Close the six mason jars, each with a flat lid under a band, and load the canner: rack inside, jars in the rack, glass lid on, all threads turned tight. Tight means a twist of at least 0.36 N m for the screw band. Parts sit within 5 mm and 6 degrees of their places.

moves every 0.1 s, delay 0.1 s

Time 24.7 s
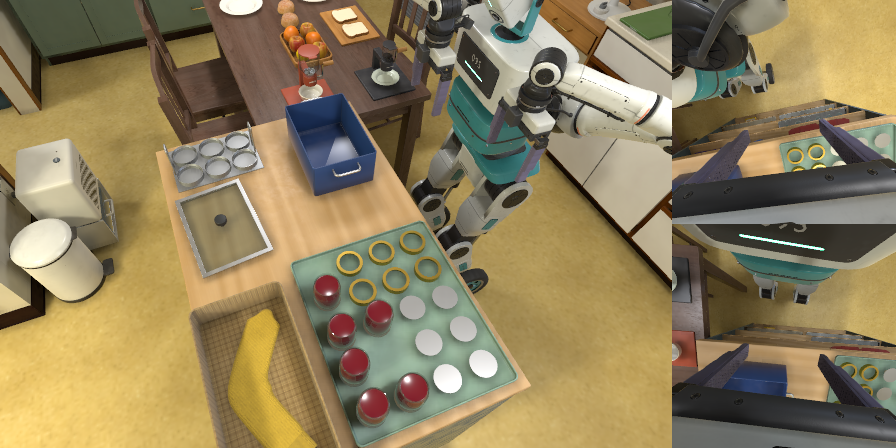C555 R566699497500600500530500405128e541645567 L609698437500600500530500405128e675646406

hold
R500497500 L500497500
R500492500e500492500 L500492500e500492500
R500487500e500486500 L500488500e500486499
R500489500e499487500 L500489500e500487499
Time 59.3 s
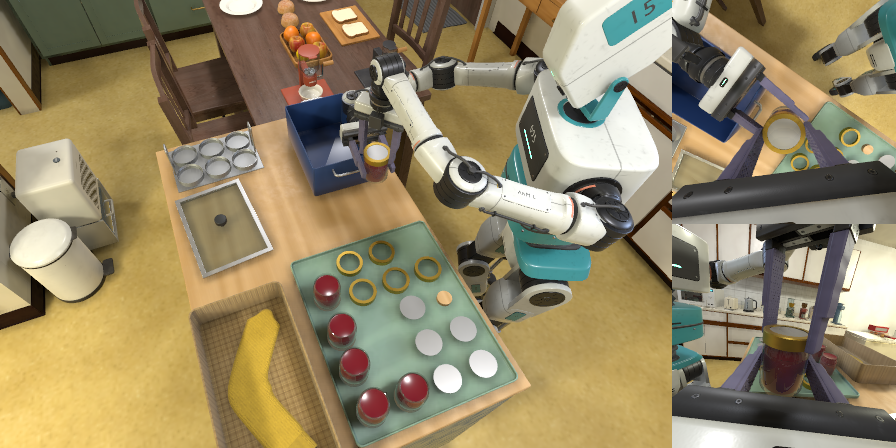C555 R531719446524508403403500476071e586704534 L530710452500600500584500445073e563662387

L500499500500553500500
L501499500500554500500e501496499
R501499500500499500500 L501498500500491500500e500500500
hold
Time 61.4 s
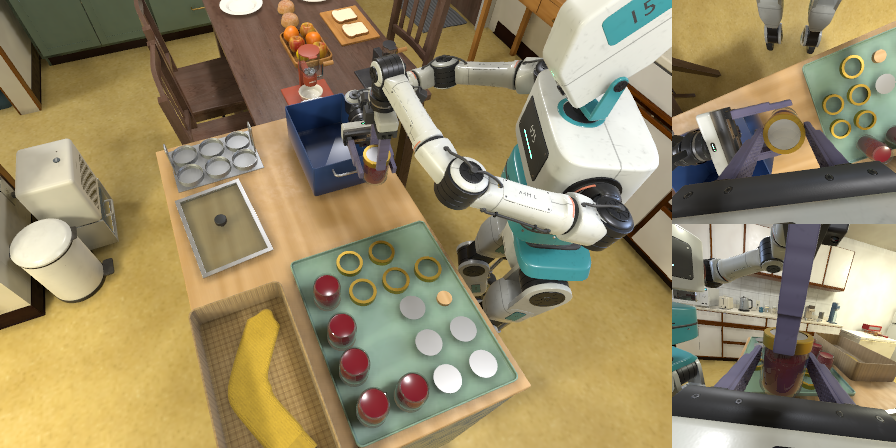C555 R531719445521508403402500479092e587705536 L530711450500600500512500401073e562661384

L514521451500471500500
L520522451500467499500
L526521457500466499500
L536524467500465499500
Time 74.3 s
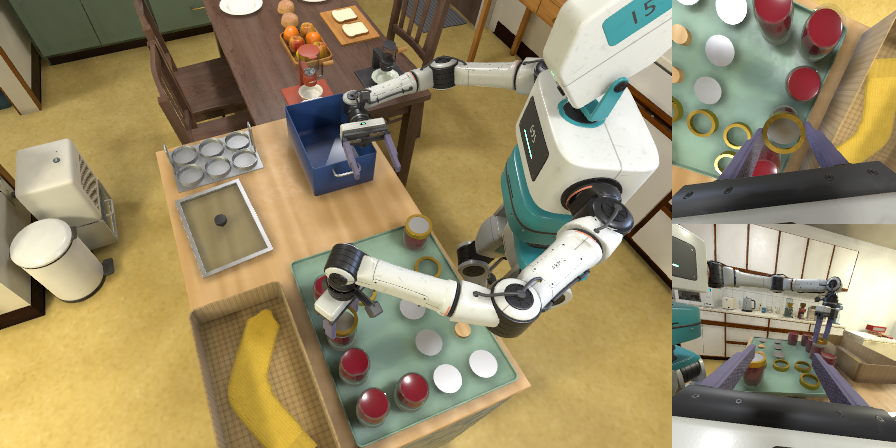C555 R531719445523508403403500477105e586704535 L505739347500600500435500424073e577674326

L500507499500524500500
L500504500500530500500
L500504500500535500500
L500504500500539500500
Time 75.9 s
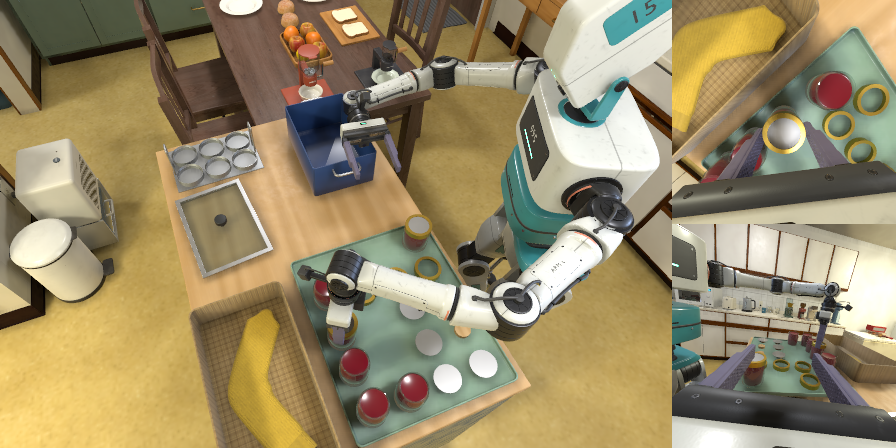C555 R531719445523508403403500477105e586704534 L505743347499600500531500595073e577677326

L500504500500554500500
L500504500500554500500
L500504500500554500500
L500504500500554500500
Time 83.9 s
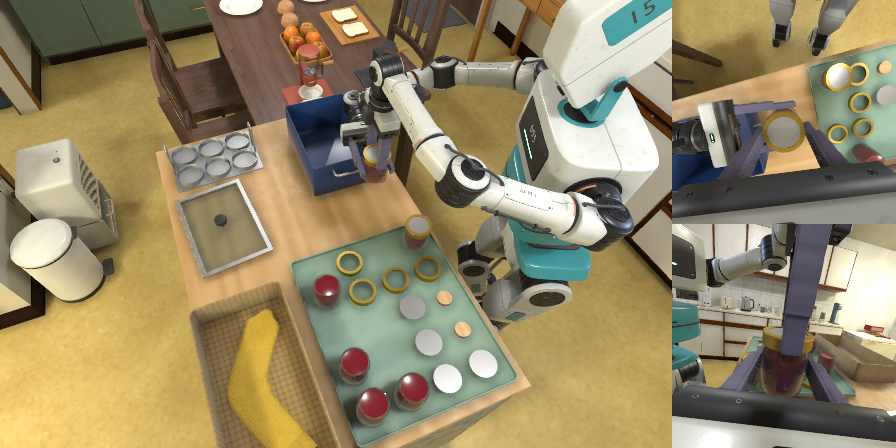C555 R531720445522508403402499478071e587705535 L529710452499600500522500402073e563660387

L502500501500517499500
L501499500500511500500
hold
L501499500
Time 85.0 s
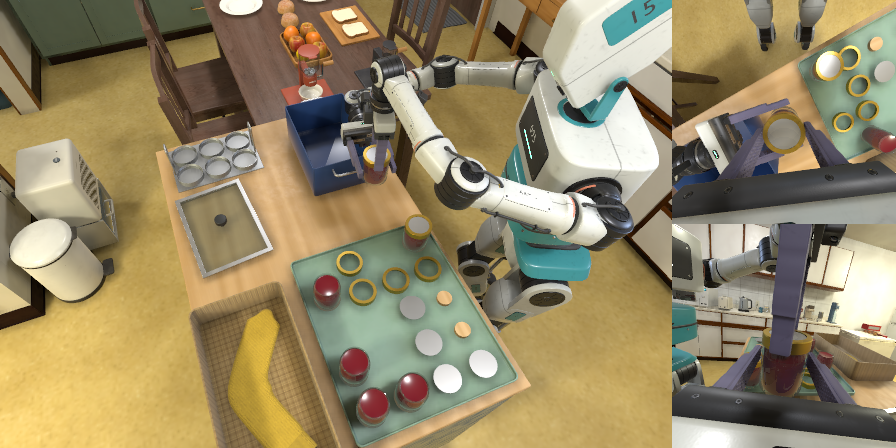C555 R531719446520508402402500480094e587705536 L530712451499600500501500400073e562661384

L509517457500463499500
R501500500500500500500 L510520454500454499500
L510522454500452499500
L508525453500452499500
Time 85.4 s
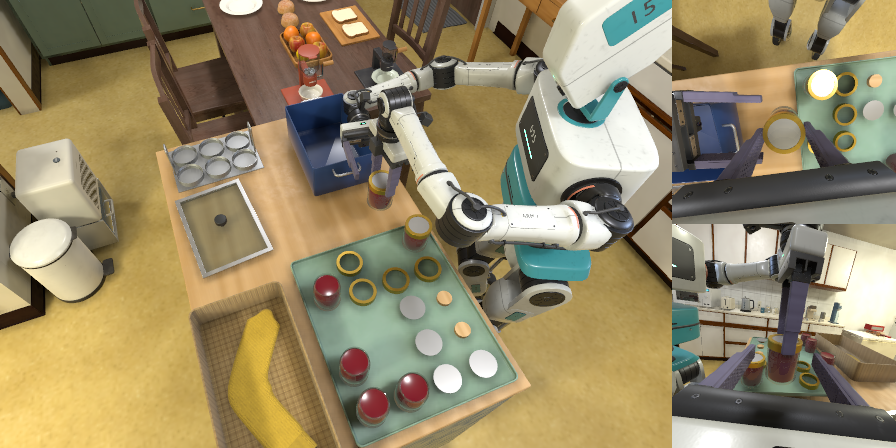C555 R531719445522508403402500478105e587704535 L533720433499600500546501411073e562665364

L505530455500453499500
L503536462500461499500
L502539471500470500500e509514475
L502532483499482500500
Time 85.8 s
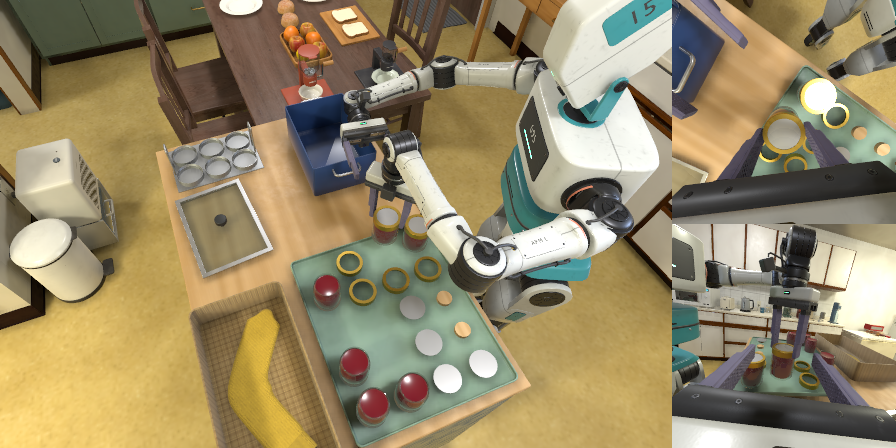C555 R531719445521508403402500479105e587705535 L536732416500600500589501455073e566672345

R500500500 L501521493500493500500
L500510499
L500504500500500500511
hold
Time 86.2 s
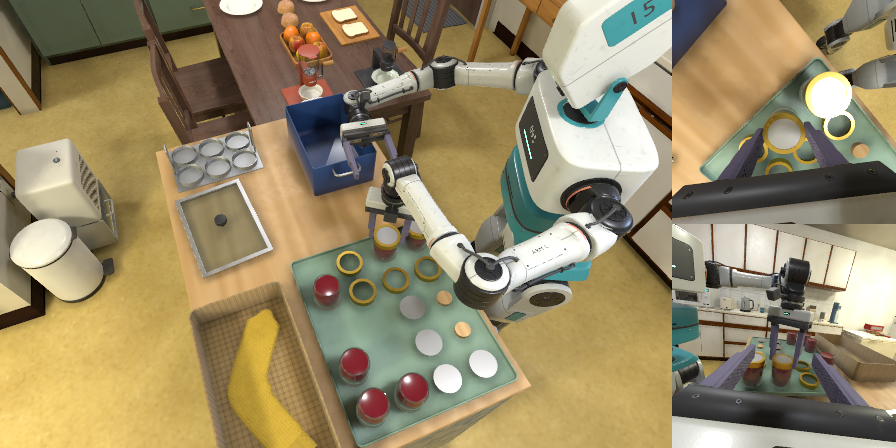C555 R531719445521508403402500479105e587705535 L536745409499600500597501476073e568676340

hold
hold
hold
hold
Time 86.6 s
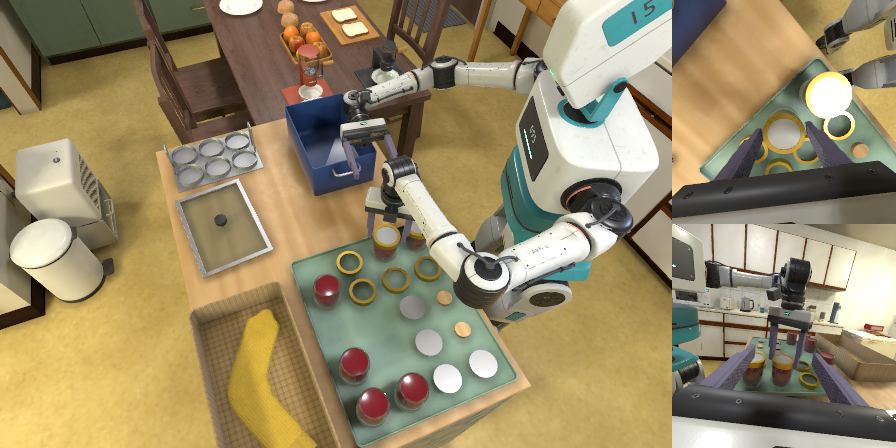C555 R531719445521508403402500479105e587705535 L536745409500600500597500476084e567676341

L500498500
L500487500
L501477498500499500500
L508478488500494500500
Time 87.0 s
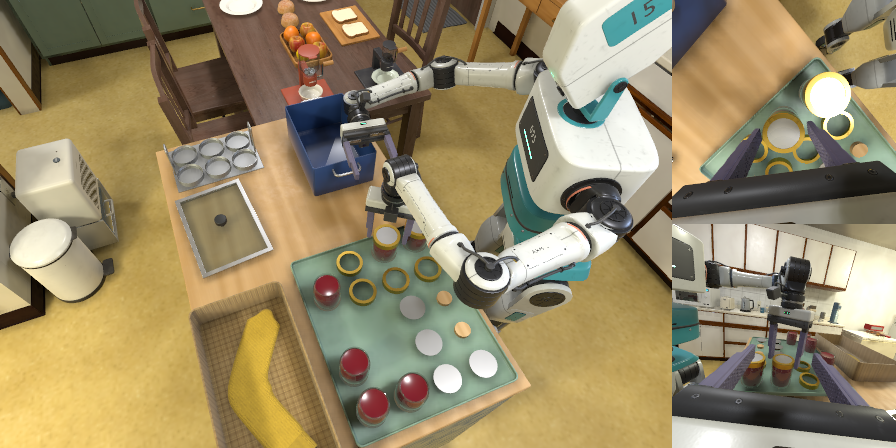C555 R531719445521508403402500479105e587705535 L536743409499600500597501476084e568675341

L516486476500488500500
L525496463500482500500
L532504453500477499500
L535510449500475499500
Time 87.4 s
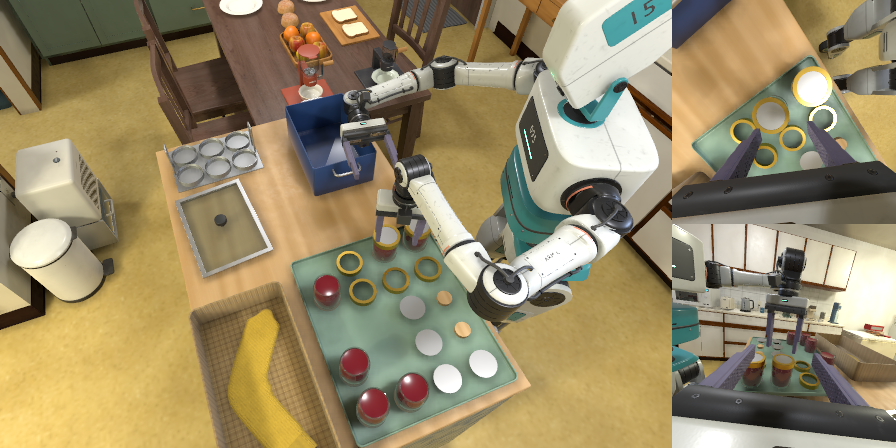C555 R531719445521508403402500479105e587705535 L543736399499600500600501492084e574673330

L536513447500474499500
L536513447500474499500
L536513447499474499500
L536514447499474499500
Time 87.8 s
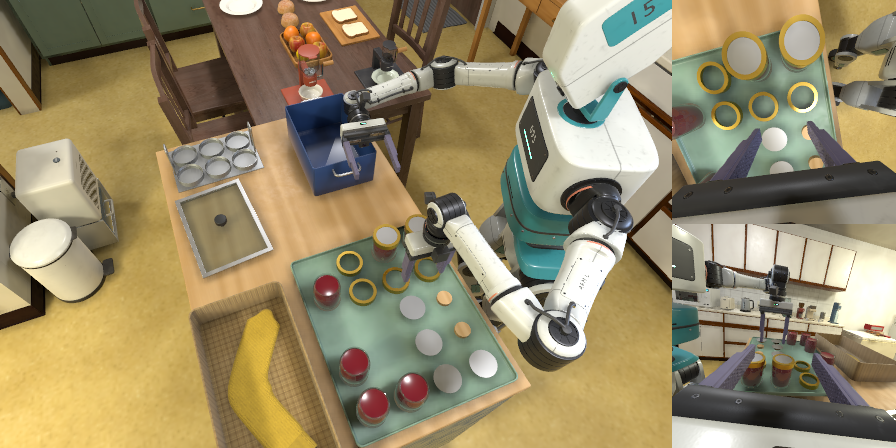C555 R531719445521508403402500479105e587705535 L558741376499600501595501531084e595676310

L535514447500474499500
L536513447500474499500
L536512448499474499500
L535512449499475499500e574505499
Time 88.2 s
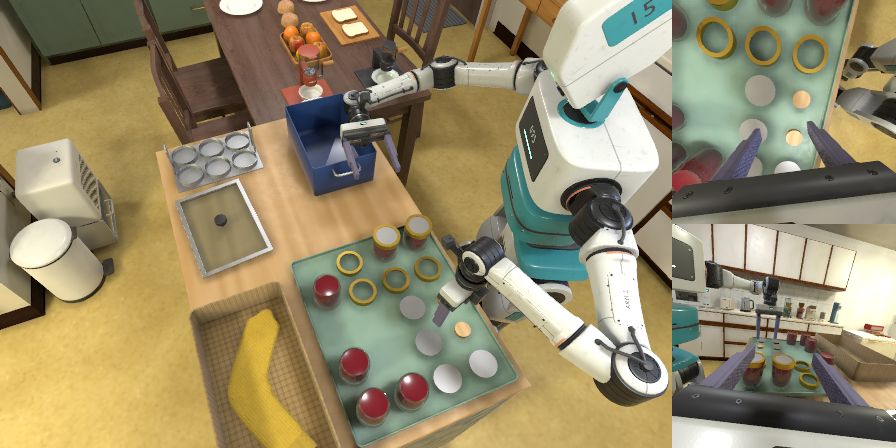C555 R531719445521508403402500479105e587705535 L573747353499600501575500566084e626680298

Re500501500 L533512450500476499500e569505506
L527510459500480499500e555503509
L520507471499486499500e537501508
L510504485499493499500
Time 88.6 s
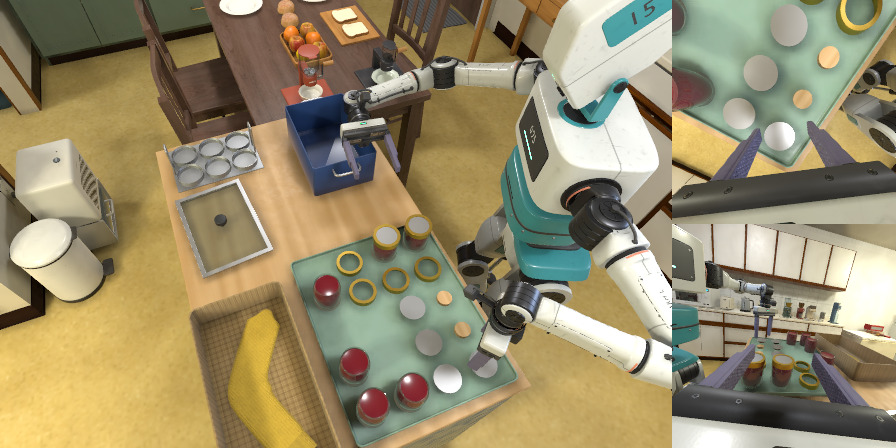C555 R531719445521508403402500479105e587705535 L588752332499600501548499588084e656682299

L503501495
hold
hold
L499509499499500500500
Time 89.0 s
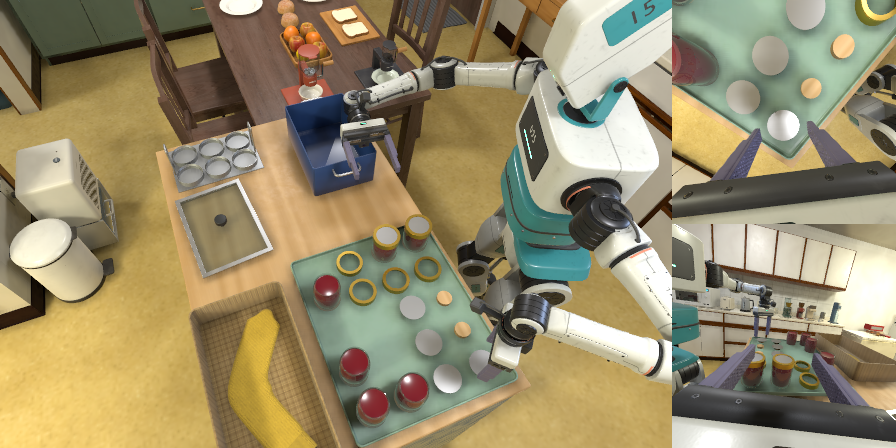C555 R531719445521508403402500479105e587705535 L590753328500600500542500591084e660682301

L499518499
L499519499
L499516500
L500510500
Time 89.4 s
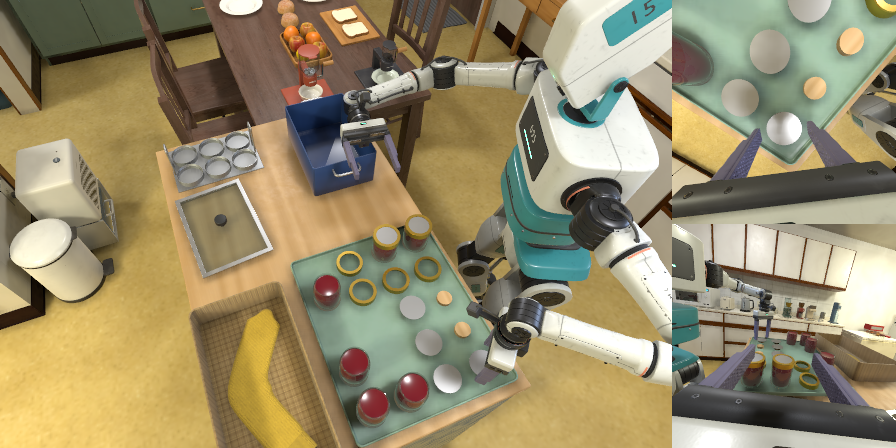C555 R531719445521508403402500479105e587705535 L590759328500600500542500591084e659681300

L500503500500500501476
hold
L500500500
hold
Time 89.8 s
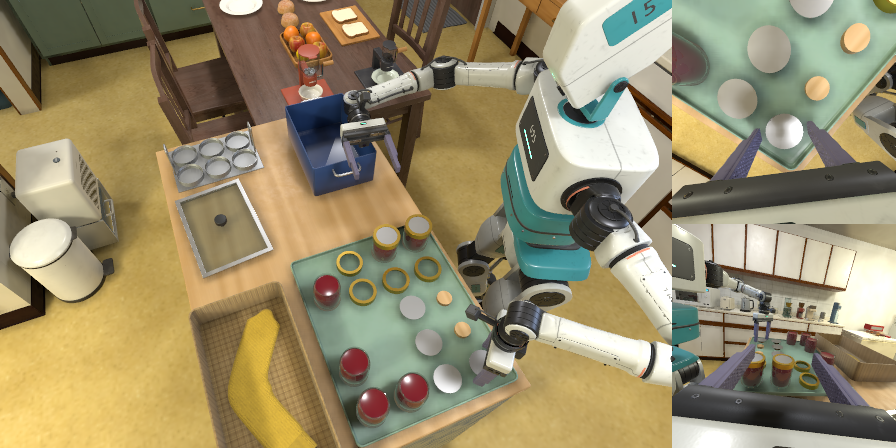C555 R531719445521508403402500479105e587705535 L590761328499600500542501591084e659681300

hold
hold
L500498500
L499488500500499500494
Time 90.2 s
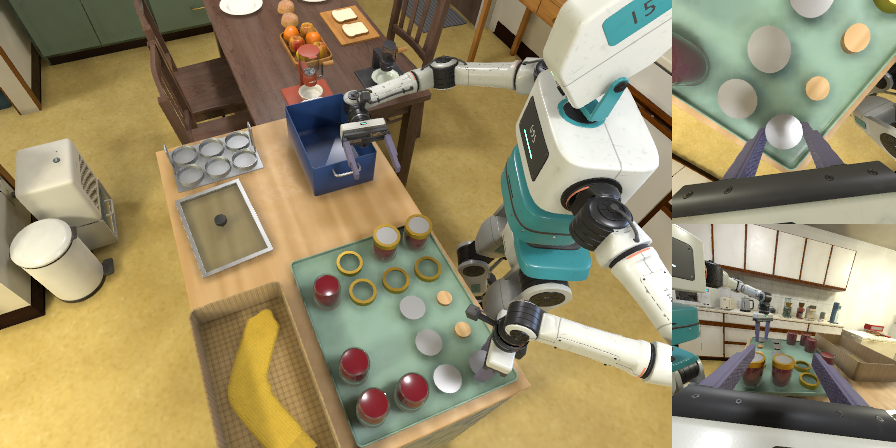C555 R531719445521508403402500479105e587705535 L590761328499600500542501591065e659681300

L495477498500496500500e499504500
L485468495500490499500e488506496
L474464490500483499500
L462468485500474500500
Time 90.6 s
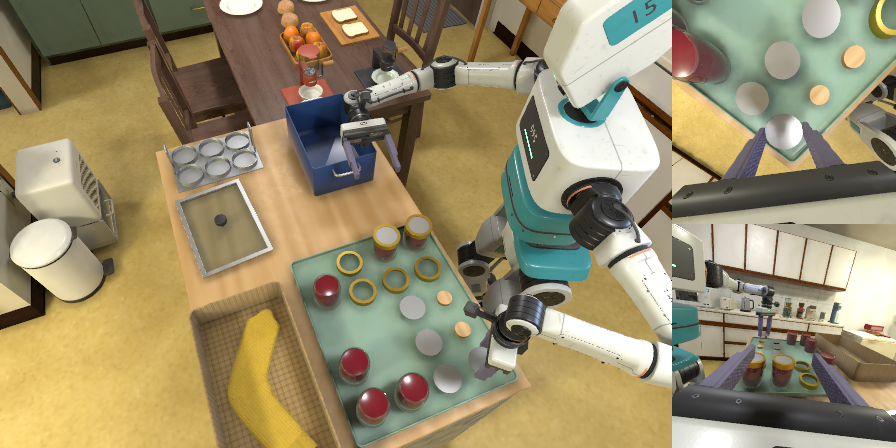C555 R531719445521508403402500479105e587705535 L585750326499600500532501595065e657682300

L454475482500468500500
L449480481500466500500
L447484480499465501500
L448486480499464501500
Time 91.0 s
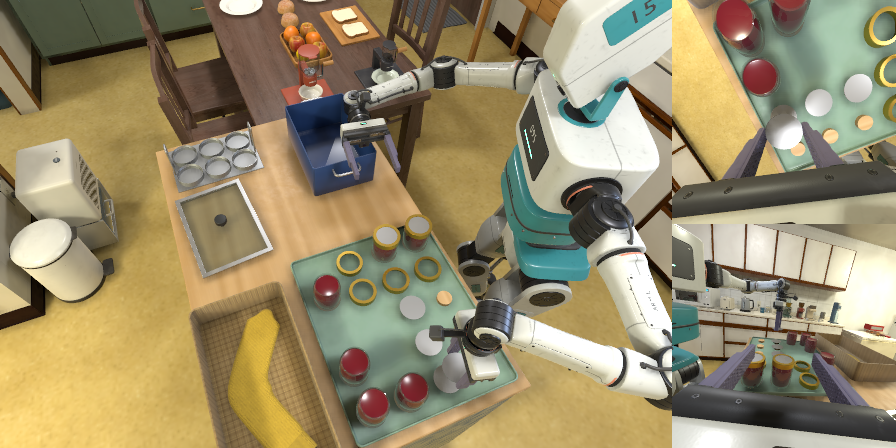C555 R531719445521508403402500479105e587705535 L565739319500600501484500599065e639680297

L451487481499466501500
L461490484499473501500
L472493488499481501500
L486497493499490501500
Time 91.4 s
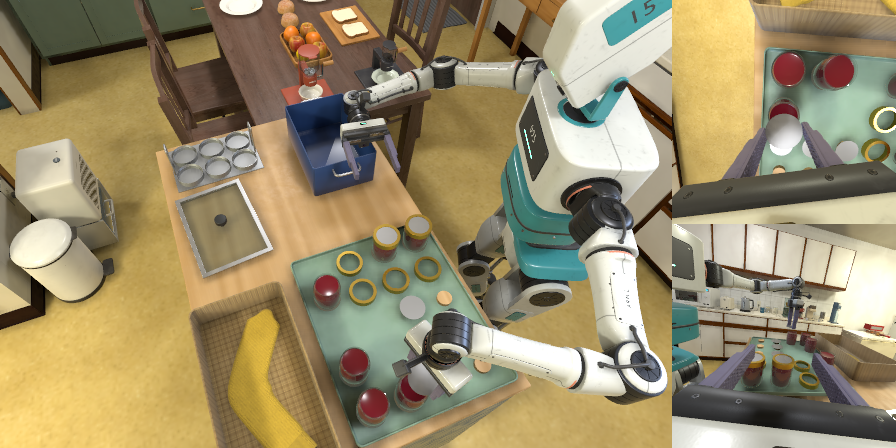C555 R531719445521508403402500479105e587705535 L546734312500600500442500581065e620678299

L496499498
hold
L500500500
L500502499
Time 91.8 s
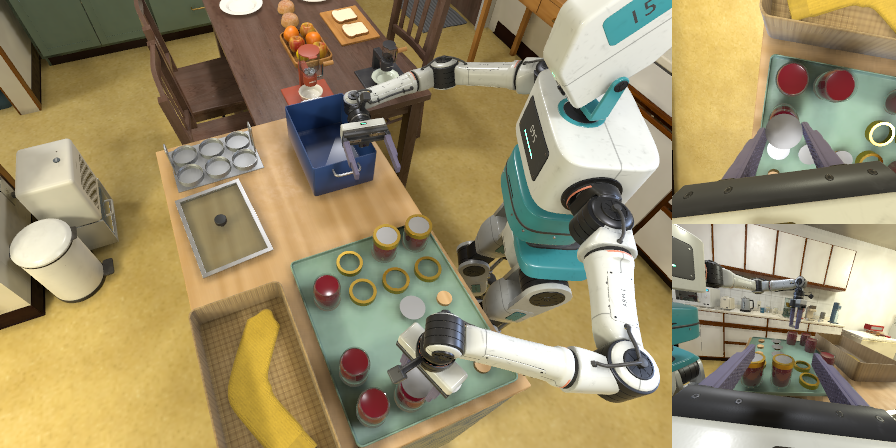C555 R531719445521508403402500479105e587705535 L544733311499600500437500578065e617678300

L500509499
L500516499
L500518500
L500516500
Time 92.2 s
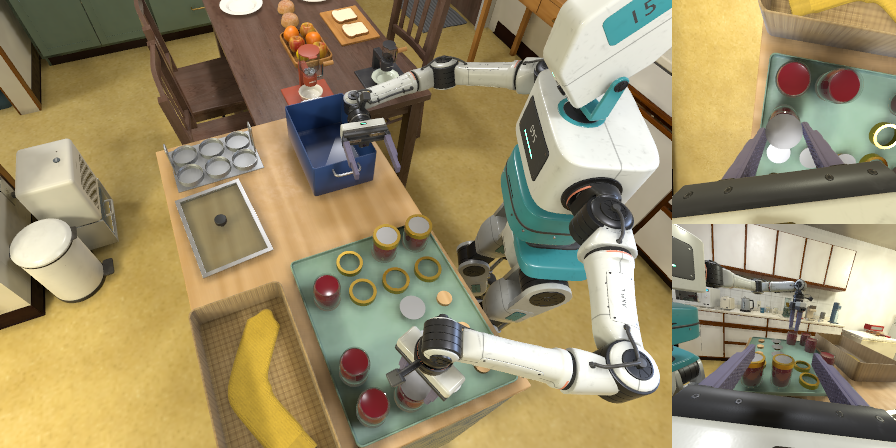C555 R531719445521508403402500479105e587705535 L543738310500600500438500578065e618679300

L500510500
L500504500500500500511
hold
hold
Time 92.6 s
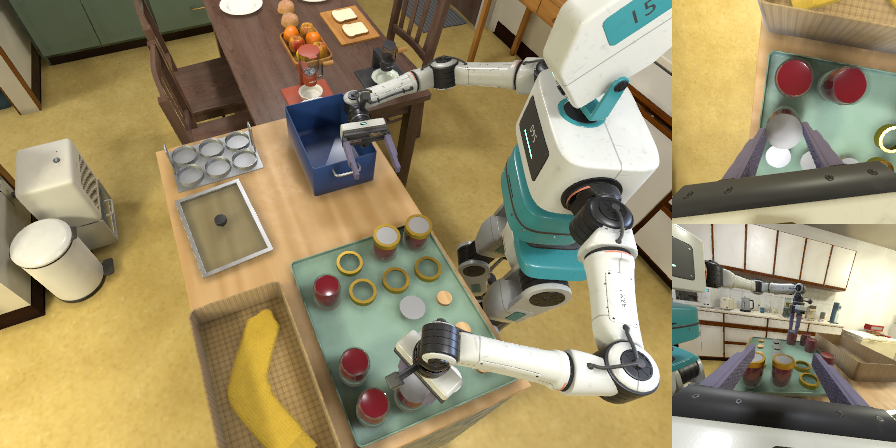C555 R531719445521508403402500479105e587705535 L543742310500600500438500578065e618679299

hold
hold
hold
L500498501
L501490504
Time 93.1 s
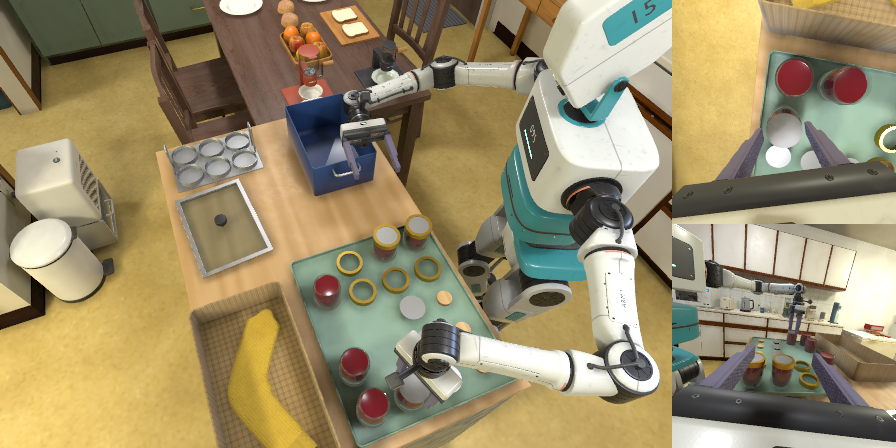C555 R531719445521508403402500479105e587705535 L544742310500600500437500578076e618679300

L502483509500499500500
L506486523500498500500
L509495539500497500510
L513504551500496500500
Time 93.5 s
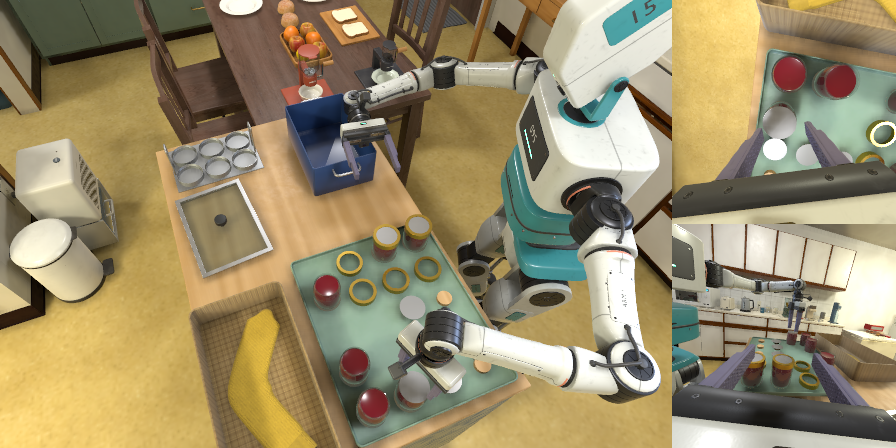C555 R531719445521508403402500479105e587705535 L545737315499600500436500577076e618679299

L515511557500495499500
Re500501500 L515513560501495499500e487498504
L515514560501495500500
L515514560501495500500
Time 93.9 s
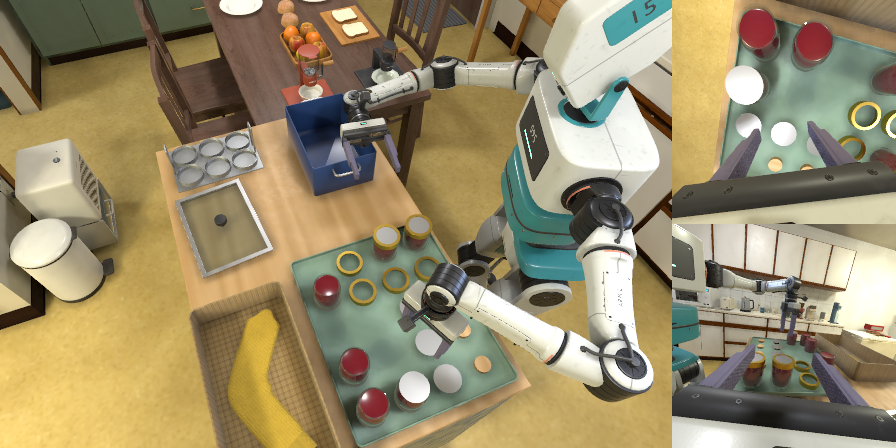C555 R531719445521508403402500479105e587705535 L551740340500600499431501573086e615679300

L515515561501495499500
L515514561501495500500
L515514560501495500500e462500521
L515514559501495500500
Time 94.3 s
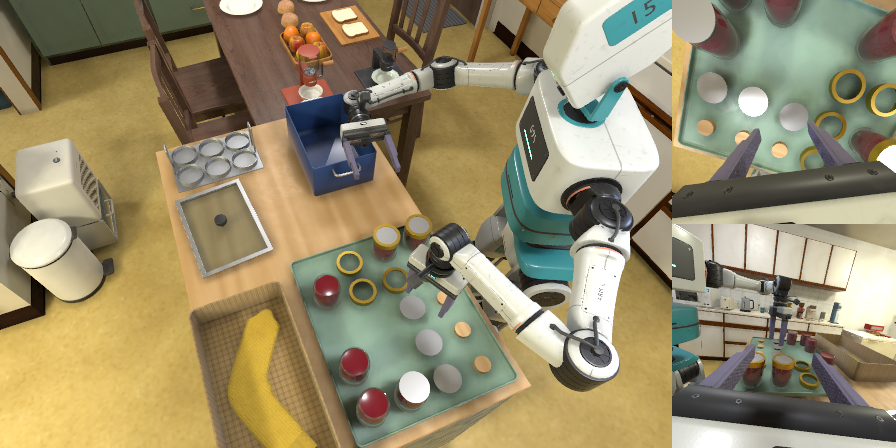C555 R531719445521508403402500479105e587705535 L558746366499600499426500567086e602679306

L514513557501495500500
L512511546501496499500
L508508533
L504504517501499500500
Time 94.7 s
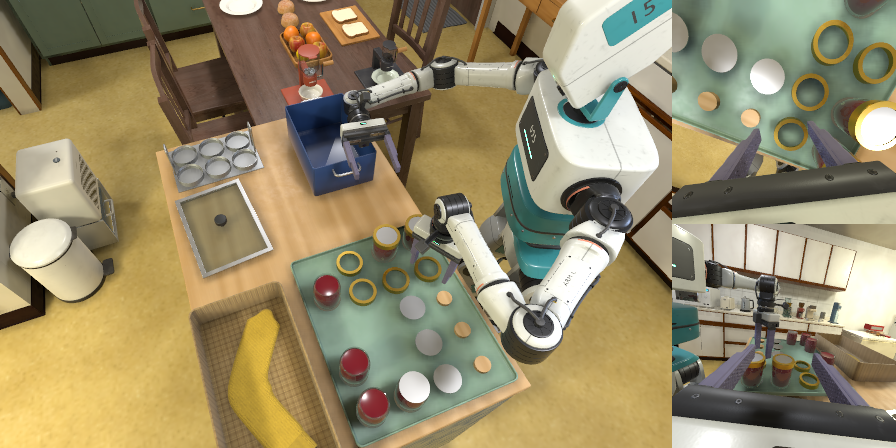C555 R531719445521508403402500479105e587705535 L564752390500600499421501562086e584680318

hold
L500500500
L500500500
L500502500
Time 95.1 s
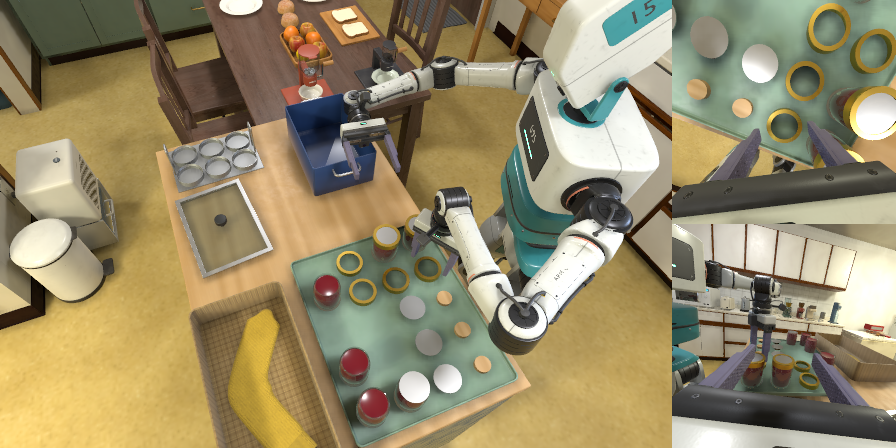C555 R531719445521508403402500479105e587705535 L565753394500600500421500561086e581681321

L500511500
L500520500
L499523500
L499520500
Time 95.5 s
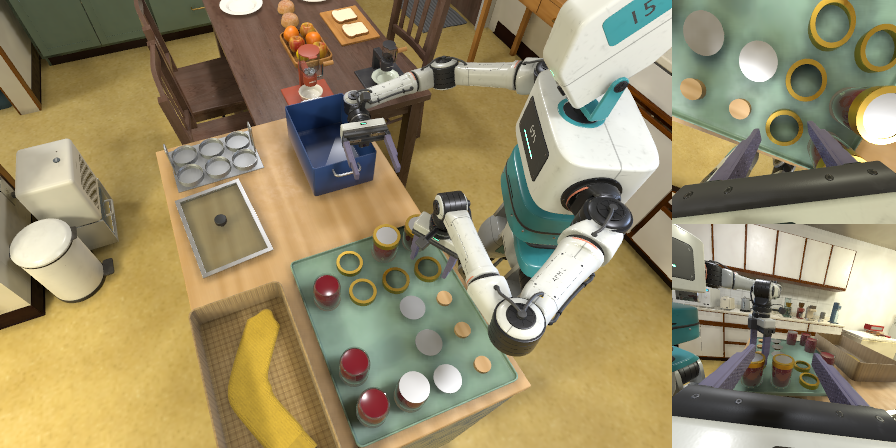C555 R531719445521508403402500479105e587705535 L565758394500600500421500561086e581683321

L500512500
L500504500500500500481
hold
L500500500
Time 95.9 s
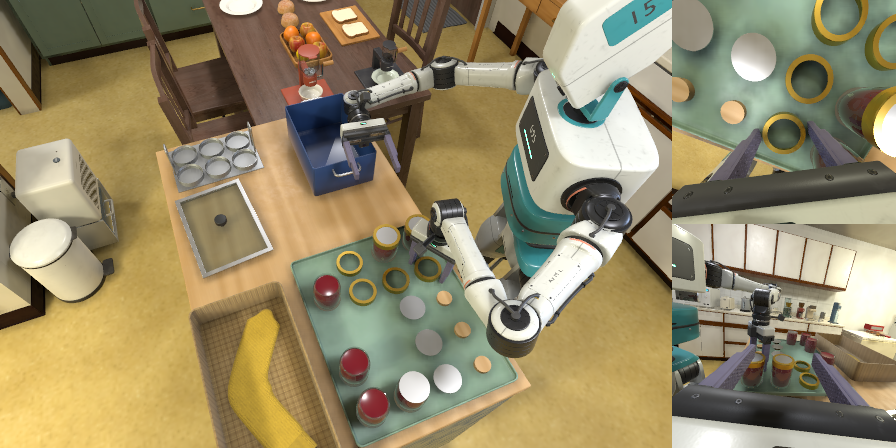C555 R531719445521508403402500479105e587705535 L565763394500600500421500561086e581686322

hold
hold
hold
L500498500e500496499
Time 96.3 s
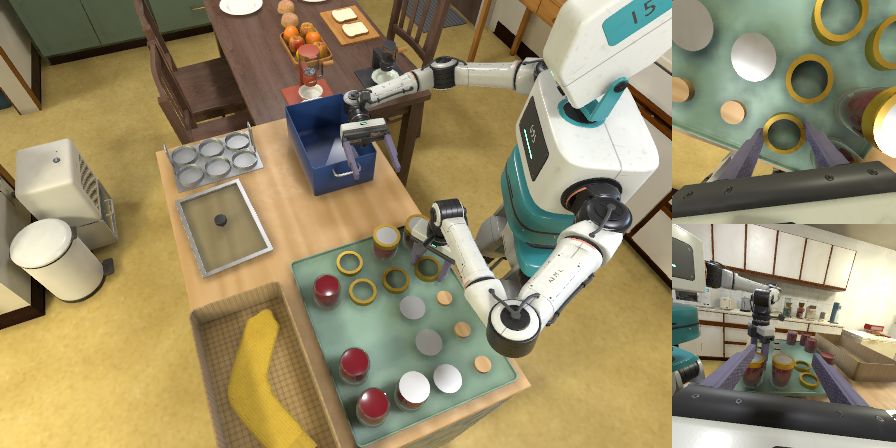C555 R531719445521508403402500479105e587705535 L565763394500600500421500561074e581686322

L500486498500499500492e501489498
L499472495500496501500
L496463484500490500500
L492461471500484499500
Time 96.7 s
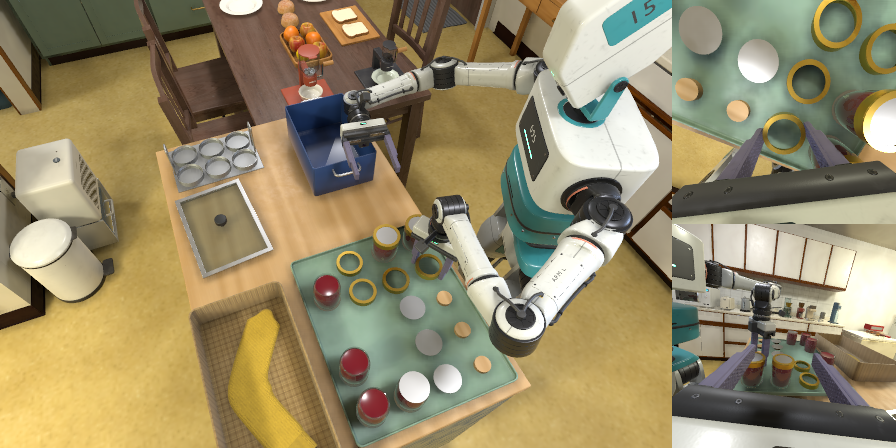C555 R531719445521508403402500479105e587705535 L565757393499600500419499559073e582682320

L489468456500475499500
L486479444500468500500
L485487438499465500500
L484491437499464500500
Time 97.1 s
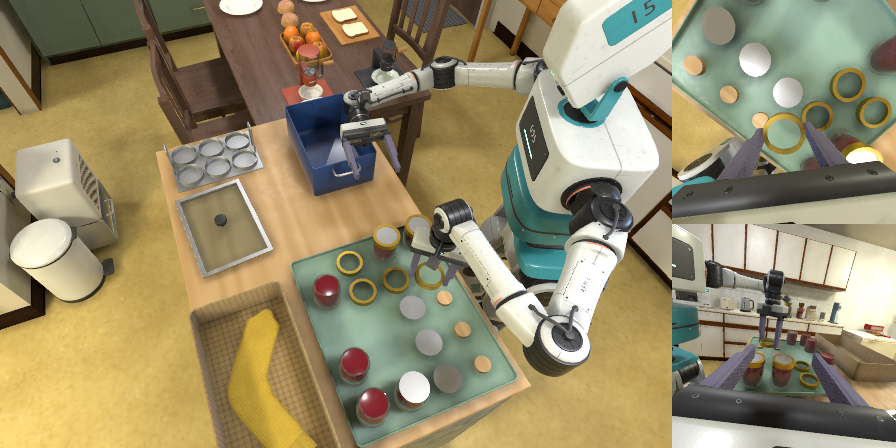C555 R531719445521508403402500479105e587705535 L560744375500600501404500527073e596678309

L483492437499464500500
L483493436499464500500
L484493436499464500500
L484493437499464500500
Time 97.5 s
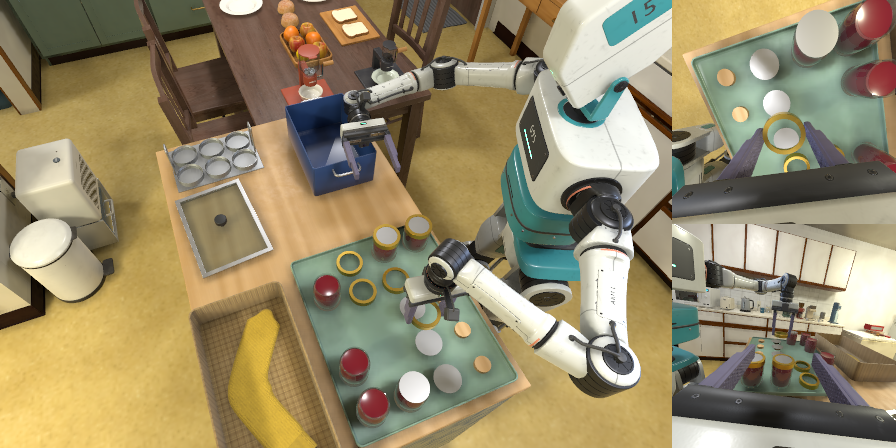C555 R531719445521508403402500479105e587705535 L553740347500600501404500472073e612679301

L483492437499464500500
L484493440498466500500
L487495450498472500500
L490496464499479500500
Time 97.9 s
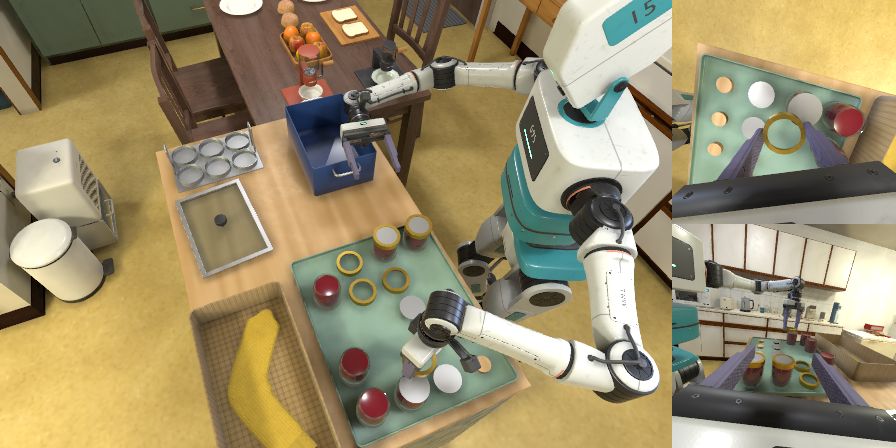C555 R531719445521508403402500479105e587705535 L546736320500600501432501426073e618679300

L494498481499489501500
hold
hold
hold
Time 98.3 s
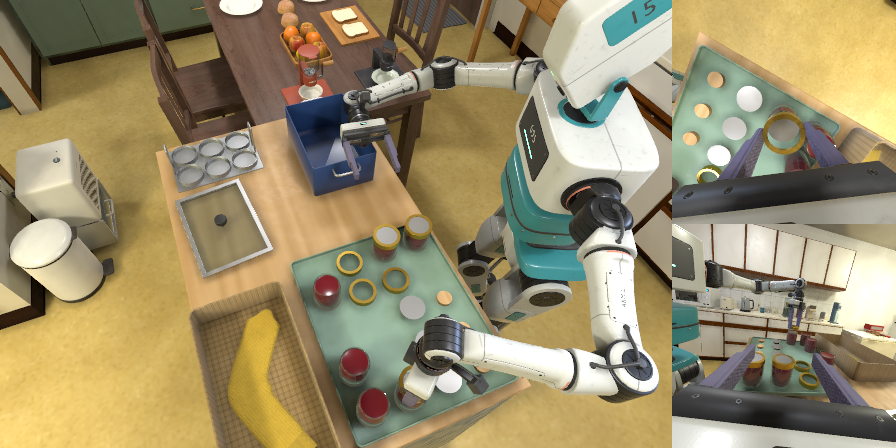C555 R531719445521508403402500479105e587705535 L543735310500600500448500415073e617679300

hold
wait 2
L499500501
hold
hold
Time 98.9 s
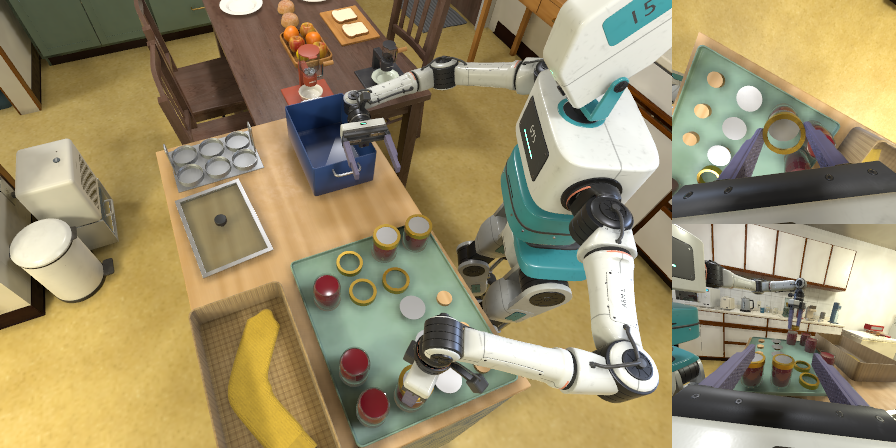C555 R531719445521508403402500479105e587705535 L543735310500600500448500415073e617679300

hold
L501507500
L502513499500501500500
L502514499500508500500
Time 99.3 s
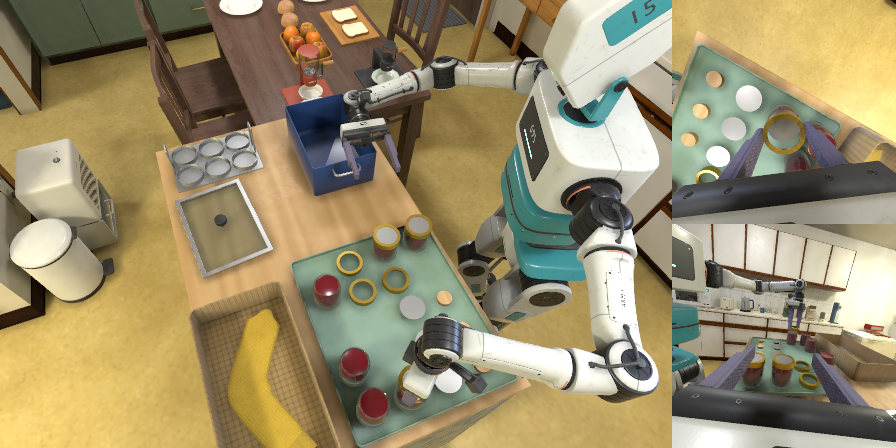C555 R531719445521508403402500479105e587705535 L543737310500600500448500415073e617679300

L501510500500517500500
L500507500500525500500
L499505500500530500500
L499504500500534500500
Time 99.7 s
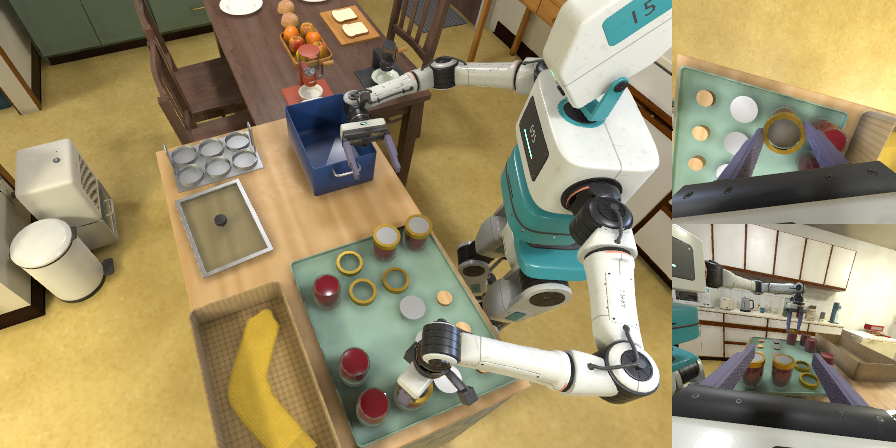C555 R531719445521508403402500479105e587705535 L544741310500600500425500434073e618679299

L500504500499539500500
L500503499499545500500
L499503499500550500500e500497500
L499503500500553500500
